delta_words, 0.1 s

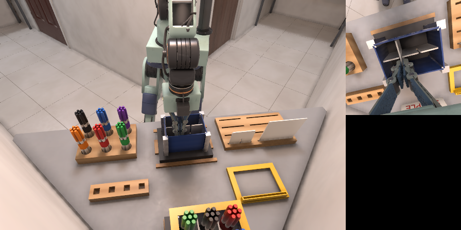R 20 515 407, 0 100 0, 99 0 12, 2. Base. Camera 625, 0 73 68, 100 0 0

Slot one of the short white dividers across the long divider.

R down 4 tipaway 0 close 2 B500500500
